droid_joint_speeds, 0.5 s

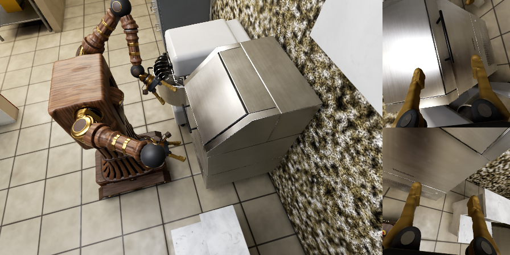R joints 105 40 18 139 -4 82 -52, 395 -277 651, 79 -10 -60, 3 -98 20, 100. L joints 136 7 38 138 10 46 76, 403 -7 804, 62 -51 -60, -69 1 -72, 100. Torso joints 204. Camera 375 -812 1736, 9 52 -85, 97 -25 -5

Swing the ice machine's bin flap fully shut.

done
